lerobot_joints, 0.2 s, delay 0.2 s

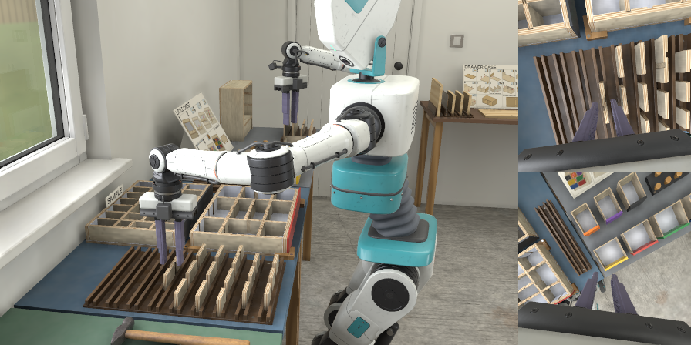R joints 120 72 -101 106 -76 104 62, 400 -379 239, 0 0 -100, -45 -89 0, 30. L joints 81 72 -88 93 -93 84 -57, 448 443 61, 0 0 -100, -98 -20 0, 30. Torso joints 332. Base. Camera -151 1438 666, 33 -89 -32, -94 -35 0
{"right_j1.pos": 119.5, "right_j2.pos": 72.0, "right_j3.pos": -101.4, "right_j4.pos": 106.3, "right_j5.pos": -76.3, "right_j6.pos": 103.6, "right_j7.pos": 61.9, "right_grip.pos": 24, "left_j1.pos": 81.2, "left_j2.pos": 72.3, "left_j3.pos": -88.1, "left_j4.pos": 93.1, "left_j5.pos": -93.2, "left_j6.pos": 83.8, "left_j7.pos": -57.3, "left_grip.pos": 23, "t1.pos": 331.8, "forward.pos": 0.0, "left.pos": 0.0, "turn_left.pos": 0.0}

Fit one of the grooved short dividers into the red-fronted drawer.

{"right_j1.pos": 119.5, "right_j2.pos": 72.0, "right_j3.pos": -101.4, "right_j4.pos": 106.3, "right_j5.pos": -76.3, "right_j6.pos": 103.6, "right_j7.pos": 61.9, "right_grip.pos": 24, "left_j1.pos": 78.4, "left_j2.pos": 71.6, "left_j3.pos": -89.0, "left_j4.pos": 92.1, "left_j5.pos": -94.2, "left_j6.pos": 80.2, "left_j7.pos": -57.5, "left_grip.pos": 23, "t1.pos": 331.8, "forward.pos": 0.0, "left.pos": 0.0, "turn_left.pos": 0.0}
